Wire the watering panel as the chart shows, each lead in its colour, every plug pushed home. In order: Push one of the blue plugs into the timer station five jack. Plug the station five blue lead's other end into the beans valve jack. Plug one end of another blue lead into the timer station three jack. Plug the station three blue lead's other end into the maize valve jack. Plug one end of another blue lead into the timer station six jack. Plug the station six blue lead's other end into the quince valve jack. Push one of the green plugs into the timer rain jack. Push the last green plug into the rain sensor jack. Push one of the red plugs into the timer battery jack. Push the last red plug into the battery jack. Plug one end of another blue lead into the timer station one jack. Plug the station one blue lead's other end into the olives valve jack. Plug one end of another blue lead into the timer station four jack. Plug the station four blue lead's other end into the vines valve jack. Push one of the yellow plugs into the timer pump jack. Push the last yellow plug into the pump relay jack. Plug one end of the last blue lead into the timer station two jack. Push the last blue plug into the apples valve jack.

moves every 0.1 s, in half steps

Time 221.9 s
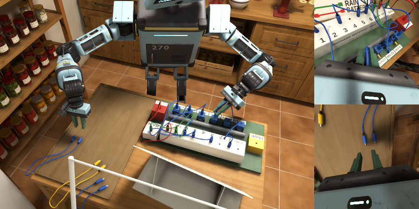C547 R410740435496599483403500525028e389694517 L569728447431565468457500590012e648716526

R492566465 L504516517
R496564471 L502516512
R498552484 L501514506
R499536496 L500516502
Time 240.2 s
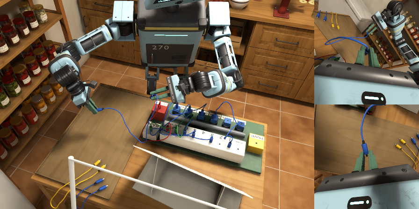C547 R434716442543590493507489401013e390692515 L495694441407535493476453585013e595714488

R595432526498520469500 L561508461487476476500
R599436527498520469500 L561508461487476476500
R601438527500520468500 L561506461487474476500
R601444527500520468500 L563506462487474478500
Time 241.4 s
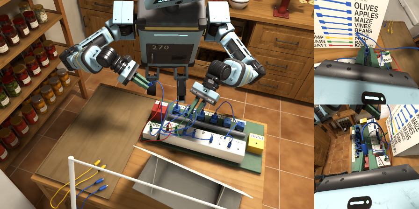C547 R492694456580553472467500406013e393699514 L536700418448562440424499565013e619701491

R515506496 L545538476
R504504499 L541544477498498498500
L539546479
L539548479500500500500
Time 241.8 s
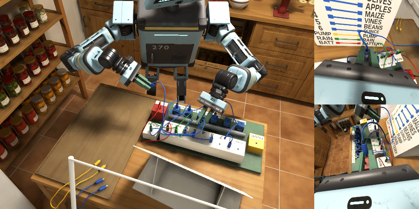C547 R493694455580552471466500406013e394699513 L544708413450562439423501564013e623705494

L537548481
L526552487
L515554492
L509548495
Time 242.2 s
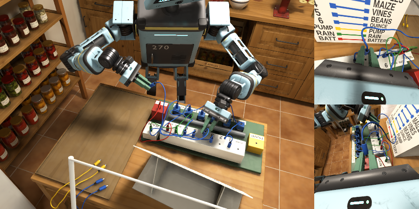C547 R493694455580553471466500406013e394699513 L550721410450562439423500564013e626709498

L502532498
L500516502
hold
hold
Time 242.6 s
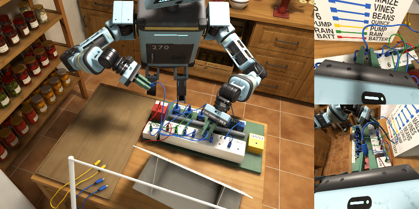C547 R493694455580553471466500406013e394699513 L550724410450562439423500564013e626711499

hold
hold
L498504504
L497510510
L496514516
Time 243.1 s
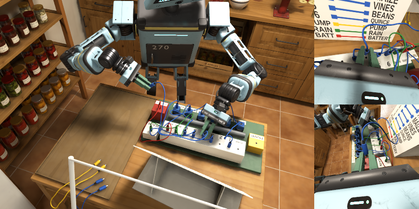C547 R493694455580553471466500406013e394699513 L550725412450562439423500564013e626712500

L496516516
L496516512
L499516504
L502516500
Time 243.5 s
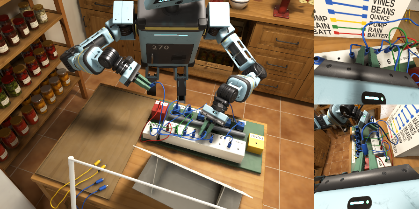C547 R493694455580553471466500406013e394699513 L549728413450562439423500564013e627714501

L500518500
L500516500
L500518500
L500516498
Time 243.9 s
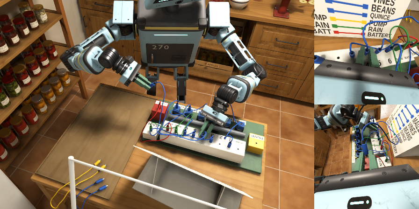C547 R493694456580553471466500406013e394699513 L549729414449561439423500564013e627715502

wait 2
L500516498
L500518498
L500522498
L500524498
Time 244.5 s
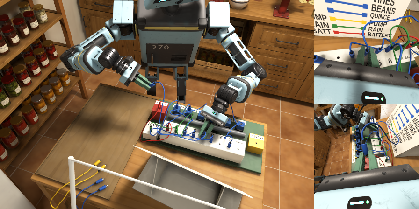C547 R493694456580553471466500406013e394699513 L549730414449560439423500564013e627715503

L500526498
hold
hold
L500510500
L500506500504500499510
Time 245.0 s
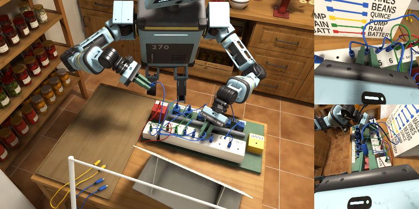C547 R493694456580553471466500406013e394699513 L549731414449561439423500564013e627716503

L500504500
hold
hold
L502498502
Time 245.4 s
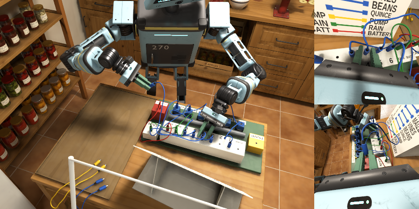C547 R493694455580553471466500406013e394699513 L549731414449562440423500564023e627715502

L507490507
L514478516
L519456527
L520438535
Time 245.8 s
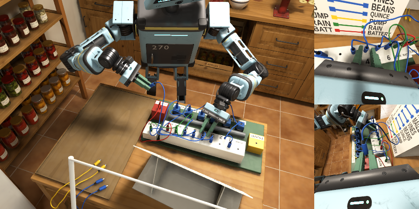C547 R493694455580553471466500406013e394699513 L552726417449562440423500564023e631714504

L508420535
L490412533500500500511
L474406531500500502500
L462412531501502504500
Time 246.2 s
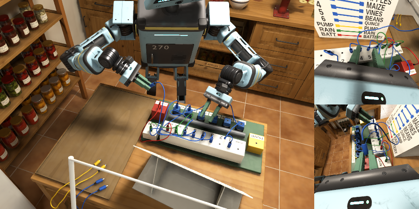C547 R493694455580553471466500406013e394699513 L551708424449561439423499564034e632707502

L451434538504506513500
L442456547505510523500
L433476554506512529500
L428484557508514531500
